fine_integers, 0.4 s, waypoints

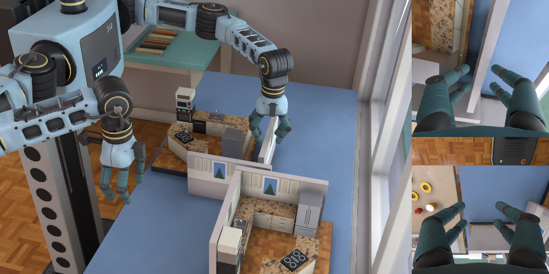R 327 -347 226, 0 0 -100, -2 100 0, 50, tips 19 -33 131, 19 33 131, -19 33 131, -19 -33 131. L 572 42 143, 0 0 -100, 97 24 0, 36, tips 19 26 131, 19 -26 131, -19 -26 131, -19 26 131. Base. Camera 708 -1006 894, -23 77 -59, 96 29 0
32745,-34712,22648,366,-31408,-42,5047,1863,-3327,13069,1857,3340,13118,-1857,3298,13085,-1857,-3310,13074,57177,4245,14343,-19399,-24705,17,3572,1858,2594,13138,1857,-2598,13124,-1857,-2606,13120,-1857,2592,13130,0,0,0

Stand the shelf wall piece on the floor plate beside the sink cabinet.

32727,-34708,22651,367,-31410,-33,5115,1863,-3345,13071,1857,3338,13118,-1857,3297,13085,-1857,-3288,13075,57149,4302,11730,-19408,-24712,7,3620,1858,2610,13141,1857,-2635,13131,-1857,-2643,13127,-1857,2629,13136,18,1,0
